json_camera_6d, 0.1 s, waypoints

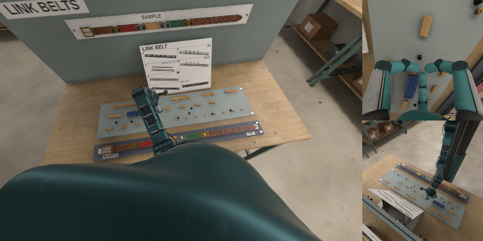R -166 -62 831, 0 47 88, -8 88 -47, 12, tips 0 -16 135, 12 7 134, -12 7 135. Base. Head 19 62. Camera 743, 0 -46 -89
{"arm": {"position": [-0.166, -0.062, 0.831], "rotation": [0.996, 0.074, -0.041, -0.084, 0.879, -0.469], "gripper": 0.012, "thumb": [0.000, -0.016, 0.135], "index": [0.012, 0.007, 0.134], "middle": [-0.012, 0.007, 0.135]}, "base": [0.000, 0.000, 0.000], "head": [0.332, 1.089]}

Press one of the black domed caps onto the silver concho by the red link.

{"arm": {"position": [-0.162, -0.069, 0.841], "rotation": [0.996, 0.084, -0.043, -0.095, 0.883, -0.459], "gripper": 0.016, "thumb": [0.000, -0.016, 0.136], "index": [0.015, 0.008, 0.136], "middle": [-0.014, 0.008, 0.137]}, "base": [0.000, 0.000, -0.001], "head": [0.329, 1.089]}
